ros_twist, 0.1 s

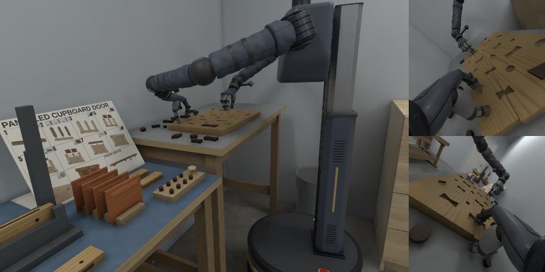R 418 -298 873, 9 32 -94, 23 92 33, 50, tips 15 14 124, 23 80 125, 6 79 125, -10 40 66, -21 39 60. L 568 44 895, -8 -21 -98, 35 91 -22, 50, tips 15 -14 124, 23 -79 125, 6 -79 125, -10 -40 66, -22 -39 60. Base. Camera 92 1173 1133, 30 -91 -27, -95 -30 -5

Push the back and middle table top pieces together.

right_twist: {linear: {x: 0.008, y: 0.022, z: 0.002}, angular: {x: 0.00, y: 0.00, z: 0.00}}
right_gripper: {position: 0.050}
right_thumb: {thumb_x: 0.000, thumb_y: 0.000, thumb_z: 0.000}
right_index: {index_x: 0.000, index_y: 0.000, index_z: 0.000}
right_middle: {middle_x: 0.000, middle_y: 0.000, middle_z: 0.000}
right_ring: {ring_x: 0.000, ring_y: 0.000, ring_z: 0.000}
right_little: {little_x: 0.000, little_y: 0.000, little_z: 0.000}
left_twist: {linear: {x: 0.000, y: 0.000, z: 0.000}, angular: {x: 0.00, y: 0.00, z: 0.00}}
left_gripper: {position: 0.050}
left_thumb: {thumb_x: 0.000, thumb_y: 0.000, thumb_z: 0.000}
left_index: {index_x: 0.000, index_y: 0.000, index_z: 0.000}
left_middle: {middle_x: 0.000, middle_y: 0.000, middle_z: 0.000}
left_ring: {ring_x: 0.000, ring_y: 0.000, ring_z: 0.000}
left_little: {little_x: 0.000, little_y: 0.000, little_z: 0.000}
cmd_vel: {linear: {x: 0.000, y: 0.000}, angular: {z: 0.00}}
